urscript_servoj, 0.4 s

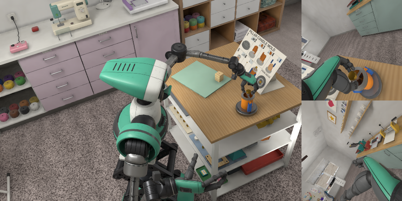R joints -1 38 67 136 -83 68 -97, 351 -362 513, 53 85 9, 85 -52 -4, 96, tips 15 -12 123, 21 106 124, 4 106 125, -13 107 122, -28 104 102. L joints 105 76 -108 88 90 -44 3, 562 434 159, 0 0 -100, -99 16 0, 35, tips 15 -22 125, 24 -71 125, 6 -71 125, -10 -40 62, -22 -39 56. Torso joints 262. Base. Camera 368 -942 1369, -23 71 -67, 97 18 -14
servoj([-0.0219, 0.6683, 1.1730, 2.3712, -1.4525, 1.1792, -1.6993]) # right
rq_move(0) # right
set_thumb([0.015, -0.012, 0.123]) # right
set_index([0.021, 0.106, 0.124]) # right
set_middle([0.004, 0.106, 0.125]) # right
set_ring([-0.013, 0.107, 0.122]) # right
set_little([-0.028, 0.104, 0.102]) # right
servoj([1.8246, 1.3278, -1.8795, 1.5305, 1.5773, -0.7659, 0.0530]) # left
rq_move(163) # left
set_thumb([0.015, -0.022, 0.125]) # left
set_index([0.024, -0.071, 0.125]) # left
set_middle([0.006, -0.071, 0.125]) # left
set_ring([-0.010, -0.040, 0.062]) # left
set_little([-0.022, -0.039, 0.056]) # left
set_torso([0.262])
set_base([0.000, 0.000, 0.0000])

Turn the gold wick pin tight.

servoj([-0.0188, 0.6762, 1.1754, 2.3689, -1.4514, 1.1795, -1.6932]) # right
servoj([1.9031, 1.2451, -1.9703, 1.6615, 1.0242, -1.0553, 1.1608]) # left
rq_move(164) # left
set_thumb([0.015, -0.021, 0.125]) # left
set_index([0.024, -0.072, 0.125]) # left
set_middle([0.006, -0.070, 0.125]) # left
set_ring([-0.010, -0.040, 0.065]) # left
set_little([-0.021, -0.039, 0.059]) # left
set_torso([0.260])
set_base([0.000, 0.000, -0.0001])
